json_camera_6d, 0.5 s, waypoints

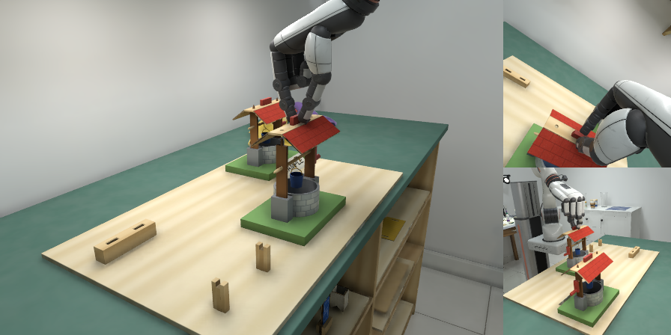R 82 -99 698, -2 93 38, -78 -25 58, 0, tips 21 53 176, 23 78 178, 9 63 92, -14 59 81, -31 59 74. Base. Camera 361, -2 -94 -34
{"arm": {"position": [0.082, -0.099, 0.698], "rotation": [-0.628, 0.283, -0.725, -0.778, -0.250, 0.577], "gripper": 0.000, "thumb": [0.021, 0.053, 0.176], "index": [0.023, 0.078, 0.178], "middle": [0.009, 0.063, 0.092], "ring": [-0.014, 0.059, 0.081], "little": [-0.031, 0.059, 0.074]}, "base": [0.000, 0.000, 0.000]}

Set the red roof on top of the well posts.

{"arm": {"position": [0.082, -0.090, 0.700], "rotation": [-0.616, 0.287, -0.733, -0.787, -0.260, 0.560], "gripper": 0.000, "thumb": [0.022, 0.060, 0.174], "index": [0.024, 0.072, 0.176], "middle": [0.009, 0.063, 0.092], "ring": [-0.014, 0.060, 0.081], "little": [-0.030, 0.059, 0.074]}, "base": [0.000, 0.000, 0.000]}
